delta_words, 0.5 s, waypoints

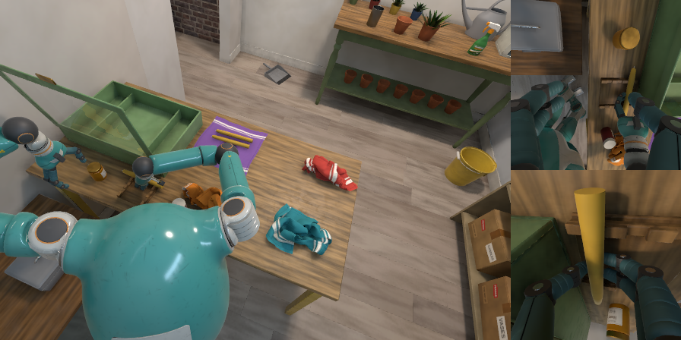R -382 989 618, -26 90 34, -35 24 -91, 15, tips 0 -17 145, 12 14 146, -12 16 147. L -552 787 510, 5 99 13, 35 -14 92, 84, tips 0 52 146, 12 -50 147, -12 -50 147. Base. Camera 1021, 8 81 58, 100 -9 0

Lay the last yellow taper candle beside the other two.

R right 1 up 27 near 8 close 15t500512495i500491497m500490497 L close 1t500500500i500500500m500500500 B500500500
